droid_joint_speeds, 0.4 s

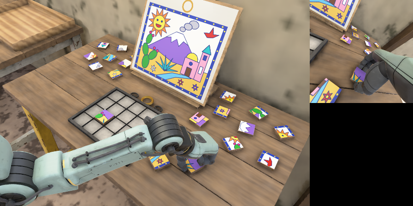R joints 38 7 100 11 -72 -17, 537 -289 19, 0 0 -100, 93 -36 0, 48, tips 20 22 148, 31 89 150, 8 89 149, -13 48 76. Torso joints 708. Base. Camera 118 -471 674, 57 46 -68, 62 -78 0

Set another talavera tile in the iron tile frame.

[-0.04, -0.01, 0.22, -0.01, -0.20, 0.04, 0.72, 0.001, 0.003, -0.001, 0.001, -0.006, -0.001, 0.001, -0.005, 0.000, 0.000, 0.001, -0.007, 0.000, 0.000, 0.000, 0.000]
